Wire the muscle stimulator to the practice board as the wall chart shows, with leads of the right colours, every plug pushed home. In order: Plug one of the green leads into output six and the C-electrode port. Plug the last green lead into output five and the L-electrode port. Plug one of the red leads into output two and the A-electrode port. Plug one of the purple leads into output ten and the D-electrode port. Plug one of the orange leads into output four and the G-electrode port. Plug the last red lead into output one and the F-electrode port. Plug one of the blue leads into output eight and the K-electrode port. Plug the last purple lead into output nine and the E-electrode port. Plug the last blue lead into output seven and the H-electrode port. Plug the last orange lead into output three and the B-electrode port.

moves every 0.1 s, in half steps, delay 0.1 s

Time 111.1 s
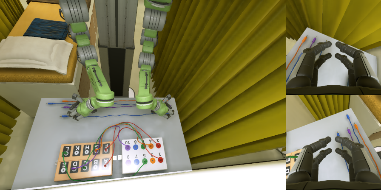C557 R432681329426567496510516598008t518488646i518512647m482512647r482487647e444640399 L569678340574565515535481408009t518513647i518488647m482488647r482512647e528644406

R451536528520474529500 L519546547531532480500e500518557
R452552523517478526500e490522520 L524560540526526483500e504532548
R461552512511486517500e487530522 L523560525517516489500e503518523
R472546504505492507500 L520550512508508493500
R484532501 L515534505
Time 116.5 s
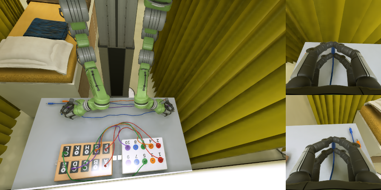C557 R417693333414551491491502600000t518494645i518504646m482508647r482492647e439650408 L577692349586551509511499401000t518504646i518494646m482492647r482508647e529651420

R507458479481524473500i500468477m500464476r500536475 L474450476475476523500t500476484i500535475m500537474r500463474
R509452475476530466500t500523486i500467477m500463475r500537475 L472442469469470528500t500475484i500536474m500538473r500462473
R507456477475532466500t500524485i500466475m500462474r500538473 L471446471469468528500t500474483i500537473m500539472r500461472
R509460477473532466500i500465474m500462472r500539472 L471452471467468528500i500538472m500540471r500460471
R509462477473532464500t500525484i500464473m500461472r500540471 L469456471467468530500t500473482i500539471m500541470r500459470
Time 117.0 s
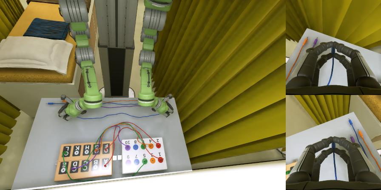C557 R420683327430571498518520596000t518495645i518504646m482508647r482492647e439645401 L570680342569571512537480409000t518504646i518494646m482492647r482508647e529645411

R511466476475532464500t500526483i500463472m500460470r500540470 L466460468467466530500t500472481i500540470m500542468r500458468
R514470472475532466500i500462471m500459469r500541469 L462468467467468530500t500472480i500540468m500542467r500458467
R515472468473532466500t500527482i500462470m500458468r500542468 L462472465467468530500t500471479i500541467m500543466r500457466
R515476468473532464500t500528481i500461469m500457467r500543466 L462472465467468530500t500470479i500542466m500544465r500456465
R517476469475532464500i500460468m500457466e488494481 L461472463467468530500t500470478i500543465m500545463r500455463
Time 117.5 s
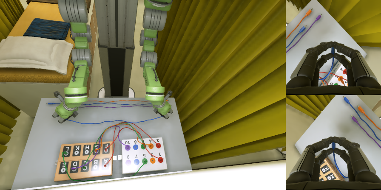C557 R424675319456590496554530579000t518495645i518504645m482508647r482492647e438642394 L560671332544590504569470434000t518503645i518494646m482492647r482508647e530639403

R517478469475532466500t500529480i500459467m500456465r500544464e494490489 L458474465467468530500t500469477i500543463m500545462r500455462e506498483
R517476469473532466500t500529479i500458465m500455463r500545463 L458474465467468530500i500544463m500546461r500454461
R517476469473532466500t500530478i500458464m500454462r500546461e491506492 L457474464467468530500t500468476i500545462m500547460r500453460e504502491
R519478469475532464500i500457463m500454461 L457476462467470530500t500468475i500545460m500547458r500453458
R521480468473532464500t500531478i500456462m500453460r500547459e492508490 L457478462467470530500t500467474i500546459m500548457r500452457e504518493
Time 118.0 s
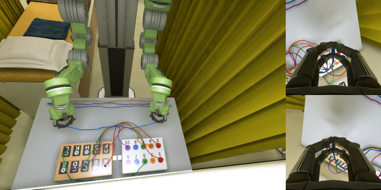C557 R429670310481597483580525554000t518495645i518504645m482508647r482492647e434641391 L549666322521597487590475464000t518503645i518494646m482492647r482508647e532639399

R522482464473532466500t500531477i500456461m500452459r500548458 L454478457467468530500i500547458m500549456r500452456
R525482460473532466500t500532476i500455459m500452457r500548456 L448480454467468530500t500466474i500547457m500549455r500451455
R529484451476528468500t500533475i500454458m500451456r500549455 L440486444470472526500t500466472i500548455m500550453r500450453
R534490438482520478500i500454457m500451455r500549454 L431494432477478520500t500465472i500548454m500550452r500450452
R534496438490512488500t500534474i500453456m500450454r500550453 L433498432485488511500
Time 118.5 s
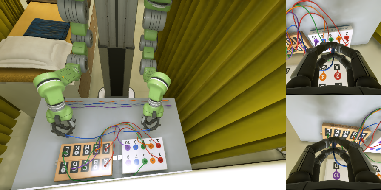C557 R437665296505592461597504522000t518496645i518504645m482508647r482492647e432647387 L533660306502592461600497498000t518503645i518494646m482492647r482508647e531646395

R527500449495504495500t500534473i500453454m500450452r500551451 L447500444493496505500
R517500467m500449452 L465500464i500549454
R512498484498500500500 L479498483
L491498496
R502496502t500534473 L498498502
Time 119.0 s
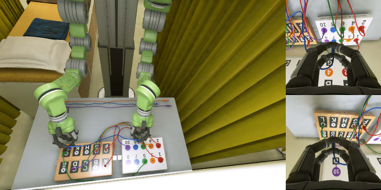C557 R443665285508591458598500519000t518496645i518504645m482508647r482492647e434646379 L521661294501590457600500502000t518503645i518494646m482492647r482508647e526646386

hold
R500500500
hold
hold
hold
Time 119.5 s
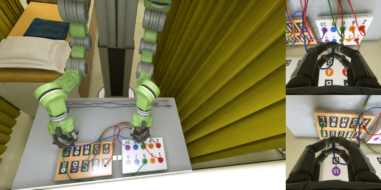C557 R443665285508590458598500519000t518496644i518504645m482508647r482492647e434646379 L521661294501590457600500501000t518503645i518494646m482492647r482508647e526646386

hold
hold
hold
R502516502 L500514502
R502534502502500498500 L500532500502500500500
R502550502 L500550502
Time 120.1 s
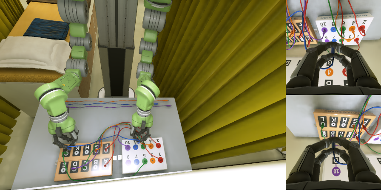C557 R443666285507590458598501519000t518496644i518504645m482508647r482492647e434647379 L521662294501590457600500501000t518503645i518494646m482492647r482508647e526647386

R500556500 L500558502
R502562502 L500562502
R501558504 L500558502
R499550504 L501548504
R500538502 L501538504
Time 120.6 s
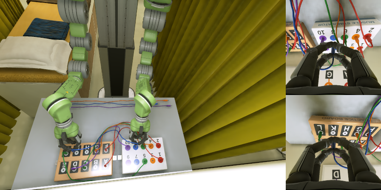C557 R443682285508591459598500519000t518496644i518504645m482508647r482492647e434653383 L521677294500591458600500501000t518503645i518494646m482492647r482508647e526654390

R500526502 L502526502
R500516502 L500516502
R500510502 L500512502
R502506502 L500508502
R502506502 L502508502
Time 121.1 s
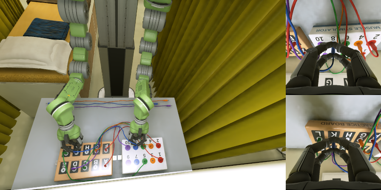C557 R443689285508591459598500519000t518496644i518504645m482508647r482492647e434656384 L521684294501591458600500501000t518503645i518494646m482492647r482508647e526657392

R502506502 L502508502
R500504502
hold
hold
hold
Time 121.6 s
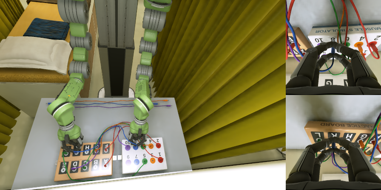C557 R443690285508591459598500519000t518496644i518504645m482508647r482492647e434657385 L521685294501590457600500501000t518503645i518494646m482492647r482508647e526657392

R502508502 L500510502
R502516502 L500516500
R500520500 L500520500
R500520500 L500522500
R502526500 L500526500
R502532500 L500530500
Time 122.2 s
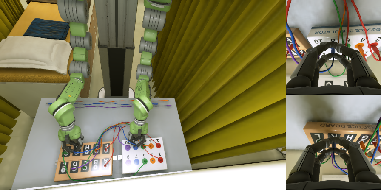C557 R443692285508590458598500519000t518496644i518504645m482508647r482492647e434657385 L521687294501590456600500502000t518503645i518494646m482492647r482508647e526658393

R500532498 L500532498
R500536498 L500536498
L500538498
R500536498
hold
